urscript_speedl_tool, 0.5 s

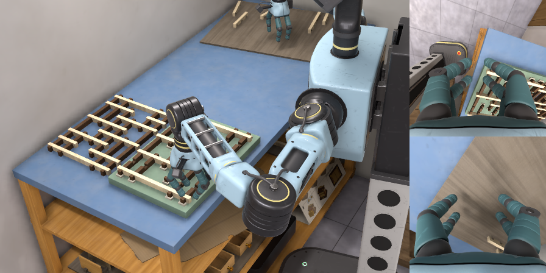R 220 1051 2038, 0 100 0, -31 0 95, 69, tips 19 -43 131, 19 43 131, -19 43 131, -19 -43 131. L -87 966 1082, -1 100 1, -95 -1 31, 20, tips 19 18 131, 19 -18 131, -19 -18 131, -19 18 131. Base. Camera 1911, -3 60 80, 100 6 0

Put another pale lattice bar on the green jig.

speedl(in_tool([0.001, -0.001, 0.013, 0.00, 0.00, 0.00]), a=5) # right
rq_move(96) # right
set_thumb([0.000, 0.000, 0.000]) # right
set_index([0.000, 0.000, 0.000]) # right
set_middle([0.000, 0.000, 0.000]) # right
set_ring([0.000, 0.000, 0.000]) # right
speedl(in_tool([0.000, 0.000, 0.000, 0.00, 0.00, 0.00]), a=5) # left
rq_move(210) # left
set_thumb([0.000, 0.000, 0.000]) # left
set_index([0.000, 0.000, 0.000]) # left
set_middle([0.000, 0.000, 0.000]) # left
set_ring([0.000, 0.000, 0.000]) # left
set_base([0.000, 0.000, 0.000])
